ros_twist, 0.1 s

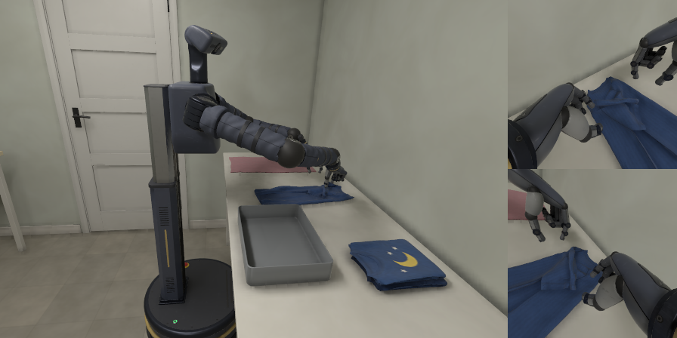R 649 -46 103, -4 26 -96, 81 57 12, 22, tips 15 21 125, 15 72 126, 7 44 74, -10 40 66, -22 39 60. L 631 114 104, 1 -35 -94, -99 11 -6, 22, tips 15 -21 124, 15 -73 126, 6 -44 74, -10 -40 65, -21 -39 59. Base. Camera 135 -1159 592, 12 93 -35, 99 -12 4

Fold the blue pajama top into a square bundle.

right_twist: {linear: {x: -0.180, y: -0.038, z: 0.047}, angular: {x: -0.01, y: 0.10, z: -0.09}}
right_gripper: {position: 0.022}
right_thumb: {thumb_x: 0.000, thumb_y: 0.000, thumb_z: 0.000}
right_index: {index_x: 0.000, index_y: 0.000, index_z: 0.000}
right_middle: {middle_x: 0.000, middle_y: 0.000, middle_z: 0.000}
right_ring: {ring_x: 0.000, ring_y: 0.000, ring_z: 0.000}
right_little: {little_x: 0.000, little_y: 0.000, little_z: 0.000}
left_twist: {linear: {x: -0.181, y: -0.016, z: 0.039}, angular: {x: 0.13, y: -0.04, z: -0.05}}
left_gripper: {position: 0.022}
left_thumb: {thumb_x: 0.000, thumb_y: 0.000, thumb_z: 0.000}
left_index: {index_x: 0.000, index_y: 0.000, index_z: 0.000}
left_middle: {middle_x: 0.000, middle_y: 0.000, middle_z: 0.000}
left_ring: {ring_x: 0.000, ring_y: 0.000, ring_z: 0.000}
left_little: {little_x: 0.000, little_y: 0.000, little_z: 0.000}
cmd_vel: {linear: {x: 0.000, y: 0.000}, angular: {z: 0.00}}
